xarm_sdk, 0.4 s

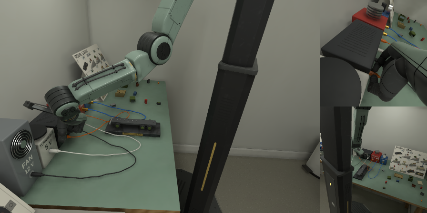R 419 361 796, 22 15 -96, 38 -92 -5, 1, tips 21 41 129, 24 69 132, 8 54 75, -14 51 67. Base. Camera -124 744 1263, 34 -82 -46, -90 -42 9
arm.set_servo_cartesian([418.8, 360.9, 795.8, -176.9, -15.3, 21.5])
arm.set_gripper_position(10)
arm.move_thumb(20.5, 41.4, 128.8)
arm.move_index(24.1, 69.4, 132.3)
arm.move_middle(8.1, 54.2, 75.5)
arm.move_ring(-13.5, 51.4, 67.2)
base.move(0.0, 0.0, 0.0)

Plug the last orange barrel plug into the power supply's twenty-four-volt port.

arm.set_servo_cartesian([393.0, 348.8, 830.0, -176.9, -15.2, 21.6])
arm.set_gripper_position(102)
arm.move_thumb(21.4, 33.8, 128.7)
arm.move_index(23.1, 79.9, 130.1)
arm.move_middle(8.1, 51.7, 85.5)
arm.move_ring(-13.5, 48.0, 76.2)
base.move(0.1, 0.0, 0.0)
